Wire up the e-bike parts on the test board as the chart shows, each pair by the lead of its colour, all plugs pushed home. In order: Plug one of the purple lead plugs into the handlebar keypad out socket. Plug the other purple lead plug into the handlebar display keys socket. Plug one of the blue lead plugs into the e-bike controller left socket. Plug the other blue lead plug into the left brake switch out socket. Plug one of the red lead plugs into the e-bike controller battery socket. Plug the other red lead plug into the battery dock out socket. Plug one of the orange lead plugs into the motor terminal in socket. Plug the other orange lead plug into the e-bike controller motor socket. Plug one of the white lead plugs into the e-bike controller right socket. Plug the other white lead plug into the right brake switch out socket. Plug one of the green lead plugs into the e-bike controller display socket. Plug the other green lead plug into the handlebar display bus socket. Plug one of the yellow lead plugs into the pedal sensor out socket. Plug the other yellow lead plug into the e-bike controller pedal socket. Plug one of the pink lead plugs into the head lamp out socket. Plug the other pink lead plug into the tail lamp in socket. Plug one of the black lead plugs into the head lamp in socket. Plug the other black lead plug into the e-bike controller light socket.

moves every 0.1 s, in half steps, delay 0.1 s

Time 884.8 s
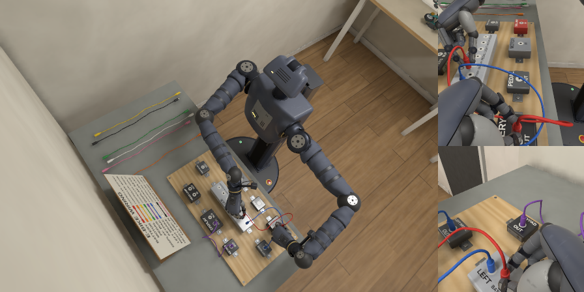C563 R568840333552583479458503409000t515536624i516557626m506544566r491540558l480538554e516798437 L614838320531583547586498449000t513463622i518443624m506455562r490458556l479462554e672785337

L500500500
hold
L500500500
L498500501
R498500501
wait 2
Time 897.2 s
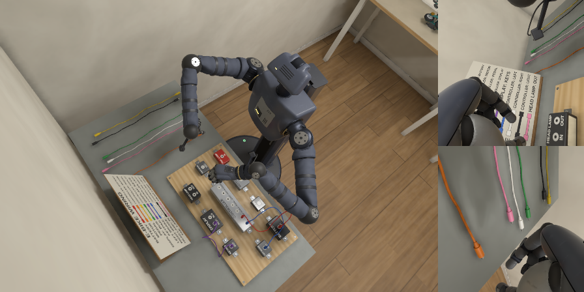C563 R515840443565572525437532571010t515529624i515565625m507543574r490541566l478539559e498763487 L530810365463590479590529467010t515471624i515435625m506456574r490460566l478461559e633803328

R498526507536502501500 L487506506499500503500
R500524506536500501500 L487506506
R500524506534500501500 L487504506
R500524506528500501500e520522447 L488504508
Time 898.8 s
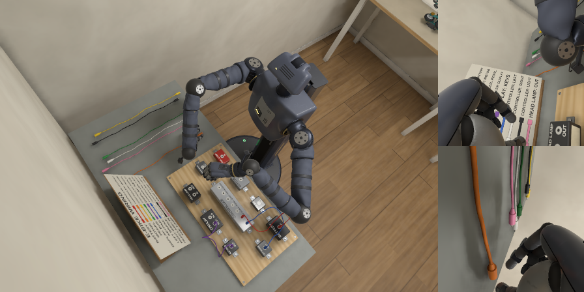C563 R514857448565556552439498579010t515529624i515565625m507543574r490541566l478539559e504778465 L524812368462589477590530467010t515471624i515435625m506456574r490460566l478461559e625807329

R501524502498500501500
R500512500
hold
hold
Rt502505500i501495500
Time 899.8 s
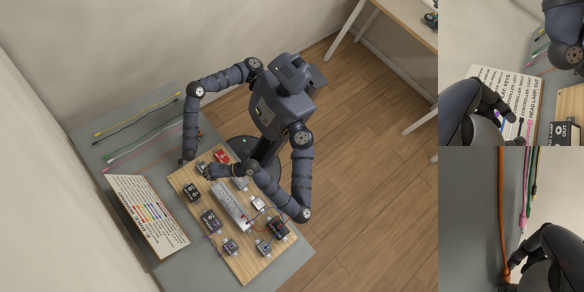C563 R514860448564556552439498579005t514533624i515562626m507543574r490541566l478539559e504782464 L524812368461589477589530467010t515471624i515435625m506456574r490460566l478461559e625807329

Rt501501500
Rt502511496i503485494m500500499r500500499l501501499
Rt503521491i505475489m500500497r500500497l501501497
Rt504529487i506469485
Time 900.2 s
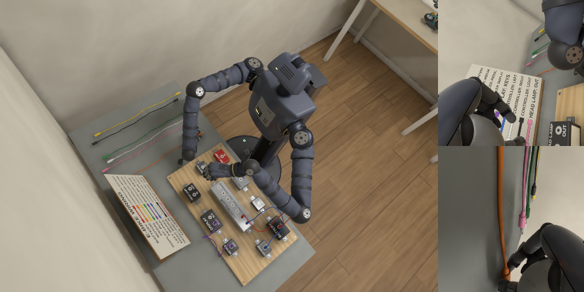C563 R514860448564556552439497579001t514535625i516559627m507544574r490541565l478539559e504782464 L524812368461589477589530467010t515471624i515435625m506456574r490460566l478461559e625807329

Rt504528488i506471486m500500497r500500497
Rt504527488m500500497r500500497l501500498
Rm500500497l501500498
Rm500500497r500500497l500500498
Rm500500497r500500497l500500498
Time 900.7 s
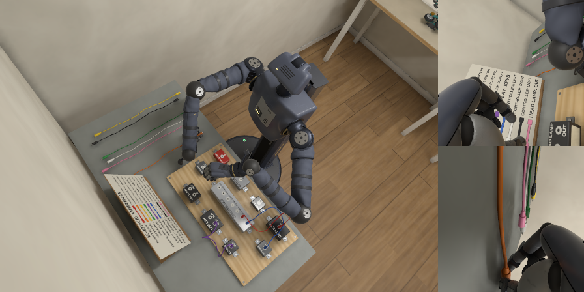C563 R514860448564556552439497579000t515537624i516558626m507544569r490541561l479540555e504782464 L524812368461589477589530467010t515471624i515435625m506456574r490460566l478461559e625807329

R502504499
Ri506470486m500500497r500501497l500501498
hold
hold
Rm500501498r499501499l500501499
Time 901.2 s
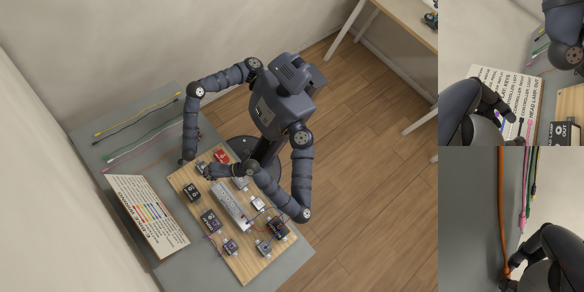C563 R514860448564556552439497579000t515537624i516558626m507544565r490541557l479540552e504782464 L524812368461589477589530467010t515471624i515435625m506456574r490460566l478461559e625807329

hold
hold
Ri504476490r500501499l501498502
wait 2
Rt504525489i503475489l502498502
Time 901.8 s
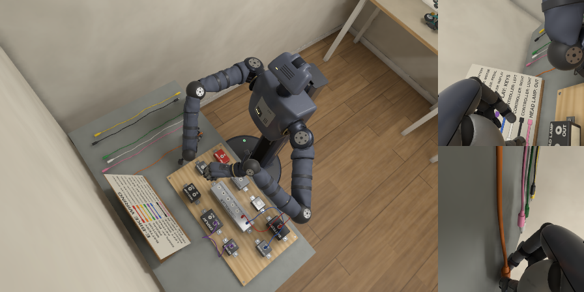C563 R514860448564556552439497579000t514538623i518559627m507545563r490543556l479539553e504782464 L524812368461589477589530467010t515471624i515435625m506456574r490460566l478461559e625807329

hold
Ri501482493
hold
hold
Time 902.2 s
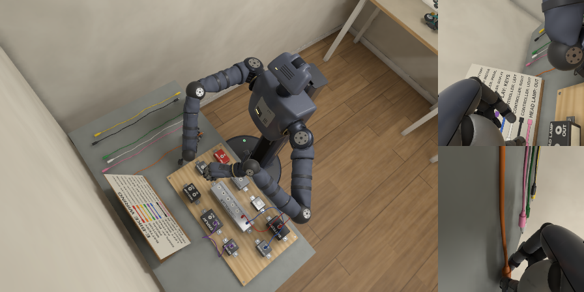C563 R514860448564556552439497579000t514538623i515559627m507545563r490543556l480538554e504782464 L524812368461589477590530467010t515471624i515435625m506456574r490460566l478461559e625807329

hold
hold
R499494503 L478508509494502502500
R501480504498500501500 L453514518488506502500
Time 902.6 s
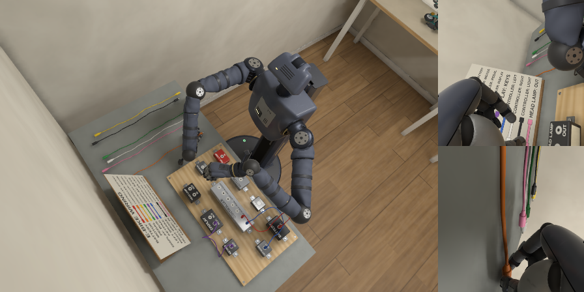C563 R514860448564556552439498579000t514539623i515561627m507545563r490543556l480538554e504782463 L524812368461589477589530467010t515471624i515435625m506456574r490460566l478461559e625807329

R501464504490496501500l499500500 L429522526482510502500
R504454505482490504500t504522490e496436525 L415528528478514505500
R506450506477486506500i504480493 L413530531478514505500
R509452508473484507500 L417528530478514505500
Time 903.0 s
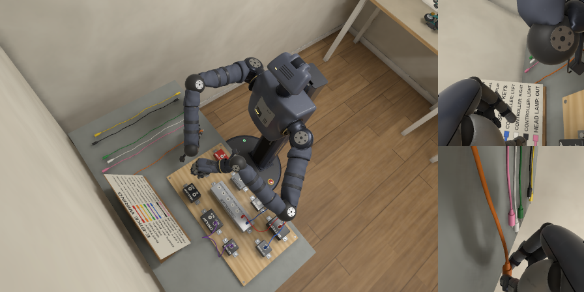C563 R515853448561562549435503576000t515540623i515562627m507545563r490543556l479538554e503774467 L508818373457585469586527456010t515471624i515435625m506456574r490460566l478461559e611811332

R509454508471482508500i503481493 L419528529478514505500
R511454509471482508500 L417530530478514505500e436506530
R511454509471482508500 L417530528478514505500
R512456511471482508500 L418532527479514507500
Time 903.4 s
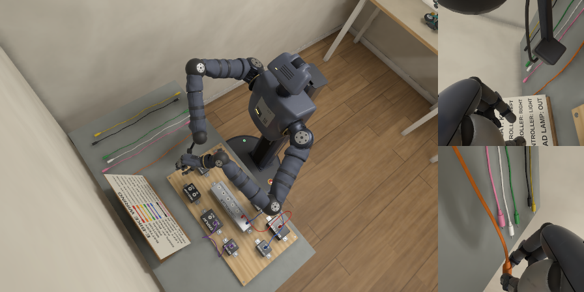C563 R516845450552574543426513566000t515542622i516563627m507545563r490543556l478538554e503759477 L492823378452579462581522445010t515471624i515435625m506456574r490460566l478461559e596814339

R513458513471482508500 L420532527479514507500
R513456513471482508500 L420534525478514505500
R513456513471482508500 L418534525478514505500
R515458514471482508500 L420536525479514507500
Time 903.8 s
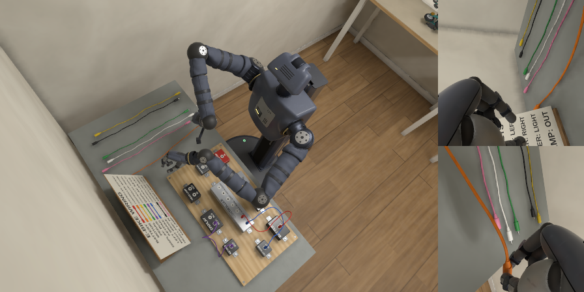C563 R518836452542585532417521552000t515542622i515564627m507545563r490543556l478538554e503748490 L474829384445571455574515435010t515471624i515435625m506456574r490460566l478461559e583815347

R516460516469482508500 L421538522479514507500
R516460516469482508500e516468575 L420540520480512504500
R516460516471482508500 L422544520480512504500
R516460516473484507500 L426546518483512506500
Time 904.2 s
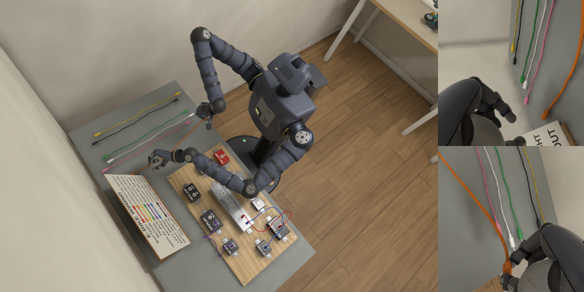C563 R522826454531594514409526532000t515542622i515564627m507545563r490543556l478538554e506741506 L455838389438561450566506425010t515471624i515435625m506456574r490460566l478461559e572815357

R515466514475486506500 L437546513489508504500
R513472513478486505500 L449542506494504502500
R511480509484490503500 L466536501
R506486506489494504500 L482526497
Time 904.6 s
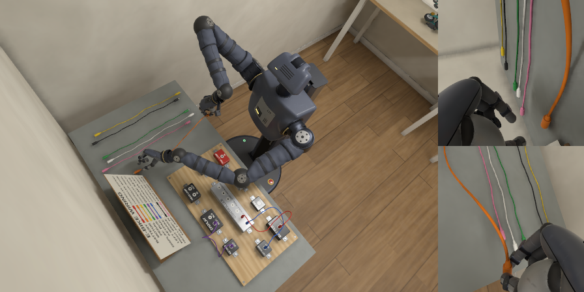C563 R524820457526596502405526519000t515542622i515564627m507545563r490543556l478538554e509739521 L443847392435556449563501422010t515471624i515435625m506456574r490460566l478461559e563815369

R504492501 L492514496
hold
hold
hold
